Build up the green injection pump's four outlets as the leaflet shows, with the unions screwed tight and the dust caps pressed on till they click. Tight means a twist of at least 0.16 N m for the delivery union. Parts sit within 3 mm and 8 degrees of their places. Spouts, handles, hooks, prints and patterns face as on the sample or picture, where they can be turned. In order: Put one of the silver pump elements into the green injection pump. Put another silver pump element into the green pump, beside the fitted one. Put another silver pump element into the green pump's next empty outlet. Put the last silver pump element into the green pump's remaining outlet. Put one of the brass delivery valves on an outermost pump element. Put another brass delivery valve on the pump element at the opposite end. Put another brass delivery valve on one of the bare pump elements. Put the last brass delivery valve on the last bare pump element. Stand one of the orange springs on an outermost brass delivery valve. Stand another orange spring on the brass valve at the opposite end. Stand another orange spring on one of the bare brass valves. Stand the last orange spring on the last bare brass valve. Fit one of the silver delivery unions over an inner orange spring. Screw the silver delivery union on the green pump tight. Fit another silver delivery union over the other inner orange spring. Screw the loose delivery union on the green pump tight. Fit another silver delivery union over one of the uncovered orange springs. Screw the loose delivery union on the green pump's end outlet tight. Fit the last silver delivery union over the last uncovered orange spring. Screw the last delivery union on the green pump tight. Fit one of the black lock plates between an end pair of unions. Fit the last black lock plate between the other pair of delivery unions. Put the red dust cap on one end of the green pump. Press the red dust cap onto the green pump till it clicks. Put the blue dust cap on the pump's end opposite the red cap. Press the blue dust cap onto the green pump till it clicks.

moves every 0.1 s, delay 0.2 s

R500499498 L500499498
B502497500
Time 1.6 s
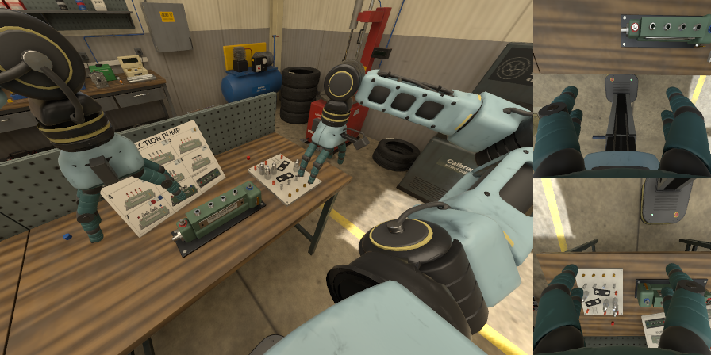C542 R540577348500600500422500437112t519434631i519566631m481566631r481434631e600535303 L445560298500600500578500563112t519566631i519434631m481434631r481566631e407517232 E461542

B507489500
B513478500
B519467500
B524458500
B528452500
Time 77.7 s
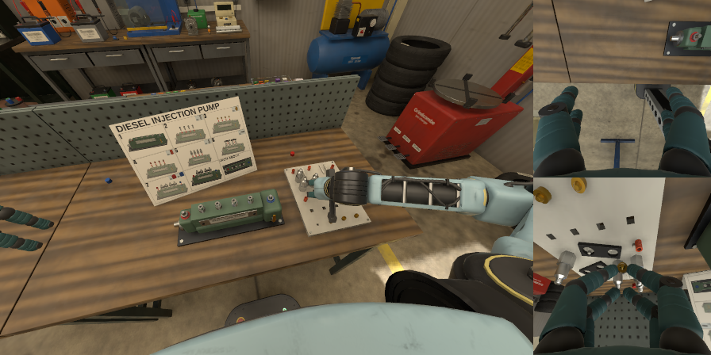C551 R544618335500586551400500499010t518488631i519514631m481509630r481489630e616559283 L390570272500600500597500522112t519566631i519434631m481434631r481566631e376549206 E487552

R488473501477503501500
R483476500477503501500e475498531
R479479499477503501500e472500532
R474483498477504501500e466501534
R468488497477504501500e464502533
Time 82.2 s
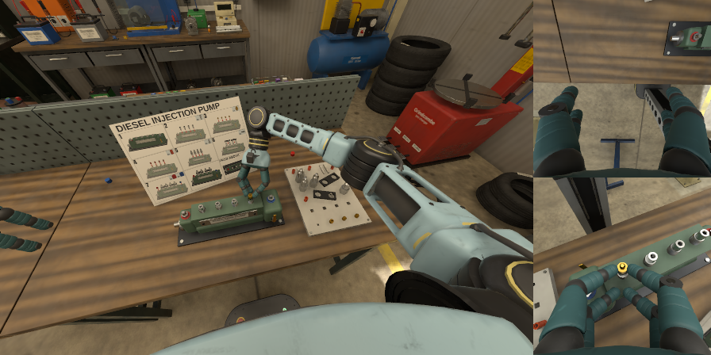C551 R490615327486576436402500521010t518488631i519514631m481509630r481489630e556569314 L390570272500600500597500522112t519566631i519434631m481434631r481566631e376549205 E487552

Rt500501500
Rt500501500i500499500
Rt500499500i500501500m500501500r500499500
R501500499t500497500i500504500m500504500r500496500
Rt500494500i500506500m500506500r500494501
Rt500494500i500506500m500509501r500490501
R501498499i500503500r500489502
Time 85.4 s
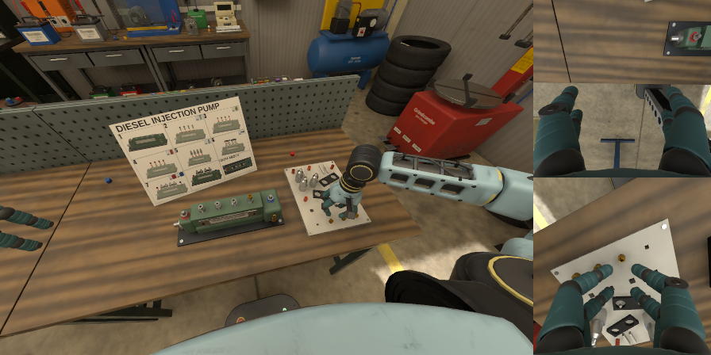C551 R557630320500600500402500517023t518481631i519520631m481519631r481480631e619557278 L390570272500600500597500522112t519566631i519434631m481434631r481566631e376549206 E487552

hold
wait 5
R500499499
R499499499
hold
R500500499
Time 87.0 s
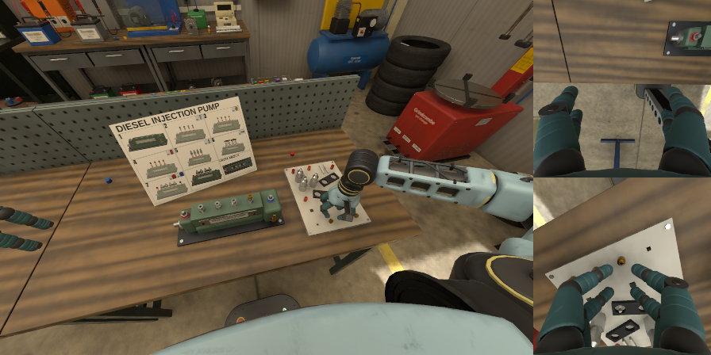C551 R557634320500600500402500517023t518481631i519520631m481519631r481480631e618558279 L390570272500600500597500522112t519566631i519434631m481434631r481566631e376549206 E487552

R501514499
R501509498t500505500m500496500r500505500
Rt500505500i500495500m500496500r500505500
Rt500505500i500495500m500496500r500505500
R500502499m500496500
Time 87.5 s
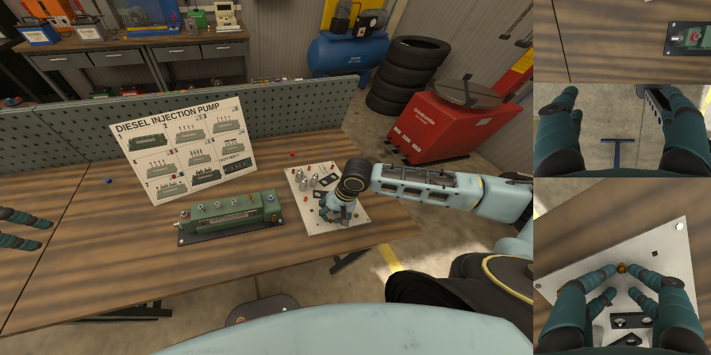C551 R557639320500600500402500517013t518486631i519515631m481515631r481485631e618560280 L390570272500600500597500522112t519566631i519434631m481434631r481566631e376549206 E487552

Rt500502499i500498499m500499499r500502499
Rt500505498i500492497m500494498r500506497
Rt500509496i500487495m500490496r500511495
Rt500510496i500486494m500488495r500512495
Rt500510496i500486494r500509496
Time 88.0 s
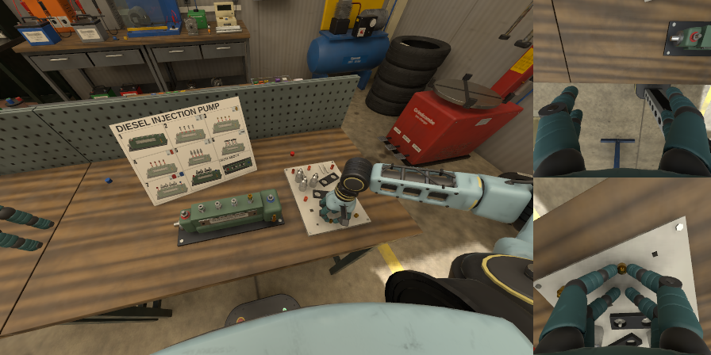C551 R557639320500600500402500517009t518488631i519513631m481509629r481493629e618560280 L390570273500600500597500522112t519566631i519434631m481434631r481566631e376549206 E487552

hold
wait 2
R500500499
R500492499
R499481499
R495467499
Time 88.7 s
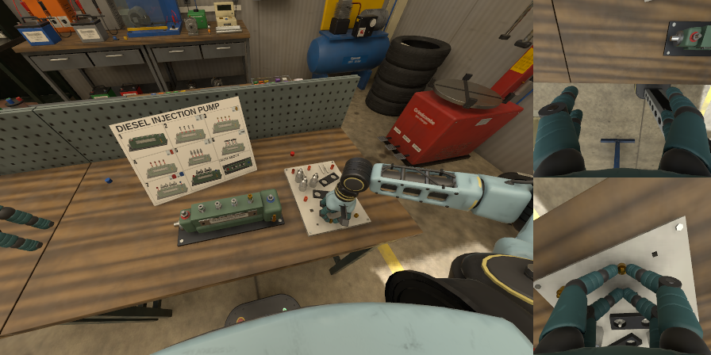C551 R557639320500600500402500517008t518488631i519512631m481507629r481495628e618560280 L390570273500600500597500522112t519566631i519434631m481434631r481566631e376549206 E487552

R488458499
R477455499e493494514
R466456499
R454461499
R446466500
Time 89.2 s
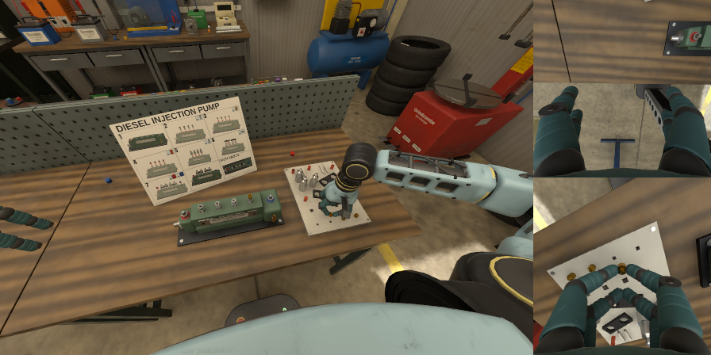C551 R550623320500600501402500518008t518488631i519512631m481507628r481495628e616557283 L390570272500600500597500522112t519566631i519434631m481434631r481566631e376549206 E487552

R440473499
R437477499
R434481499
R432484498
R431486498
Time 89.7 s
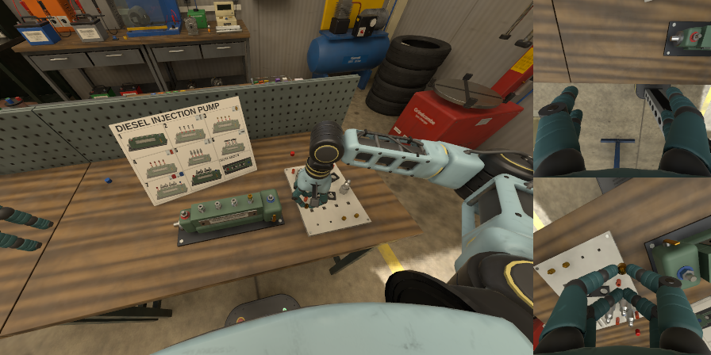C551 R526612320501600500402501518008t518488631i519512631m481507628r481495628e600561301 L390570272500600500597500522112t519566631i519434631m481434631r481566631e376549206 E487552

R431487498500499501500e435500531
R431487498
R431487498
R431487498
R432488499
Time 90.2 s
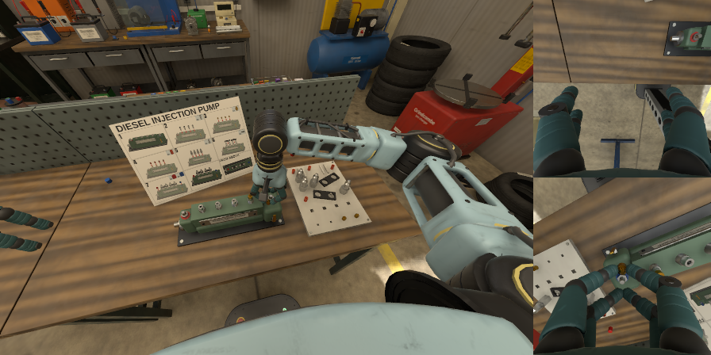C551 R497606319501600500401501517008t518488631i519512631m481507628r481495628e572562314 L390570272500600500597500522112t519566631i519434631m481434631r481566631e376549205 E487552

R435489499
R437490499
R441491499
R444494499
R451497500
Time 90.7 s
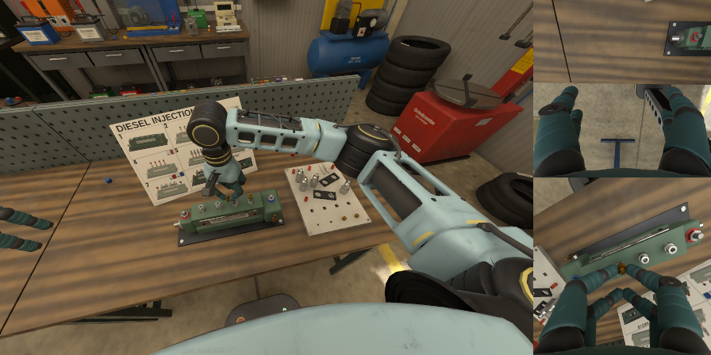C551 R470602319501600499401501517008t518488631i519512631m481507628r481495628e545559315 L390570272500600500597500522112t519566631i519434631m481434631r481566631e376549205 E487552

R459501500
R472506500
R483510500
R492514501
R498515501e496504498
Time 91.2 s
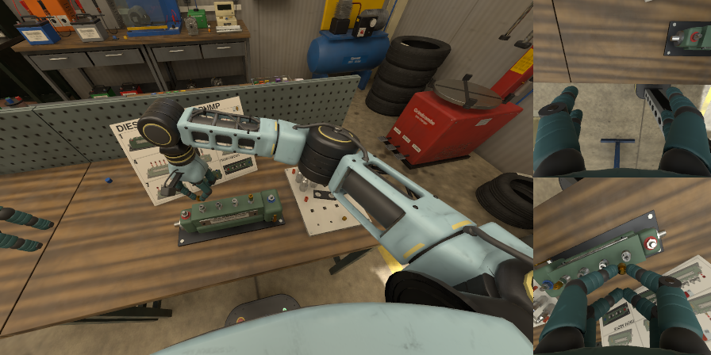C551 R453603319501600500401501517008t518488631i519512631m481507628r481495628e529557309 L390570272500600500597500522112t519566631i519434631m481434631r481566631e377549206 E487552

R500512500e499502499
hold
hold
hold
hold
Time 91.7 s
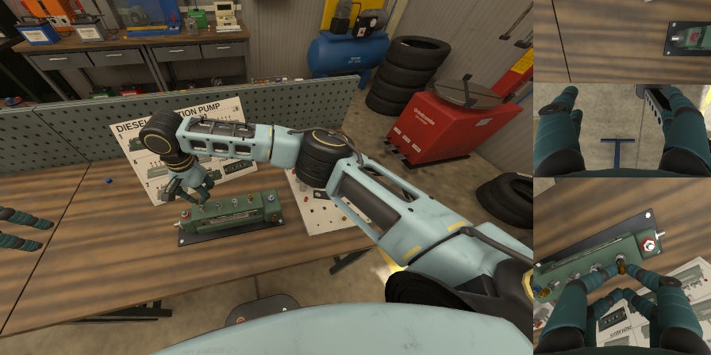C551 R452607319500600500401500517008t518488631i519512631m481507628r481495628e528558309 L390570272500600500597500522112t519566631i519434631m481434631r481566631e376549205 E487552

hold
hold
hold
R502499499
hold
R503499499
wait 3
R502505500
R502510499
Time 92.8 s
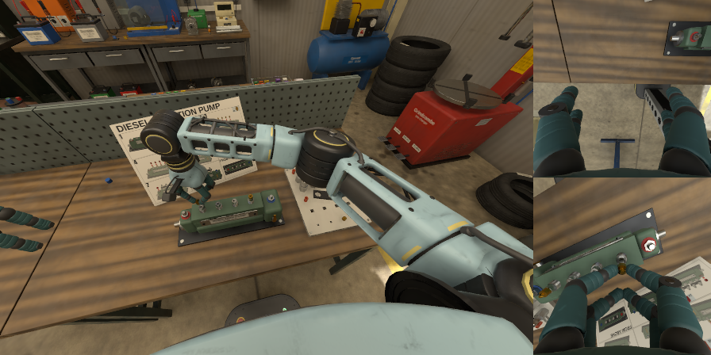C551 R452607319500600500401500517008t518488631i519512631m481507628r481495628e529558309 L390570272500600500597500522112t519566631i519434631m481434631r481566631e376549205 E487552

R502512499
R502510499
R502508499
R502507499
hold
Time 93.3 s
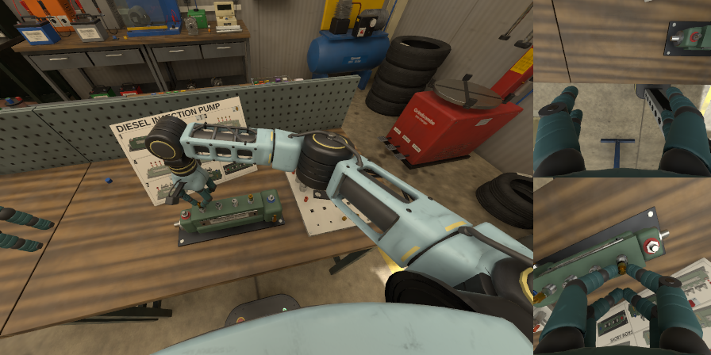C551 R453611319500600500401500517008t518488631i519512631m481507628r481495628e529560309 L390570272500600500597500522112t519566631i519434631m481434631r481566631e376549205 E487552

hold
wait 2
Rt500505498i500493497m500496498r500504498
R501499500t500499500i500499500m500499500r500499500
Rt500498500i500502500m500502500r500498500
Rt500496500i500504500m500504500r500496500
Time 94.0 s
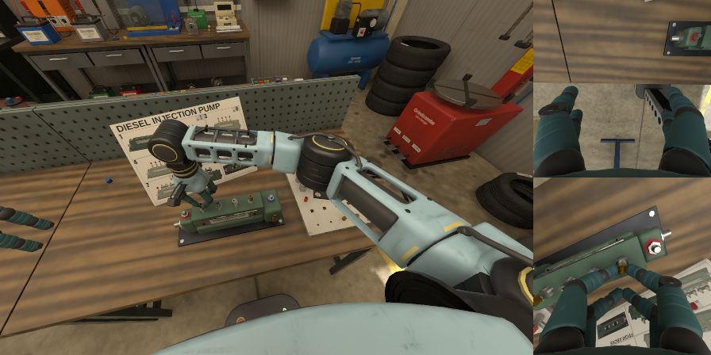C551 R453612319500600500401500517009t518488631i519513631m481507629r481495628e529561309 L390570272500600500597500522112t519566631i519434631m481434631r481566631e376549205 E487552

Rt500494500i500507500m500508501r500491501
R501498499t500494500m500509502r500490502
R502491499t500497500i500503500m500508502r500491502
R503483499i500501500
R507479499m500503501r500496501
